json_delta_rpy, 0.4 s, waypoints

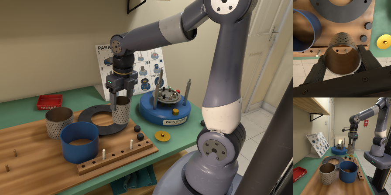R 427 34 209, 0 -1 -100, -3 -100 1, 66. Base. Camera -44 524 650, 51 -69 -51, -77 -64 10

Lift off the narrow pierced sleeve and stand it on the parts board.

{"arm": {"position": {"x": 1.0, "y": 20.5, "z": -92.2}, "rotation": {"roll": 0.5, "pitch": -0.1, "yaw": 5.7}, "grip": 0.55}}
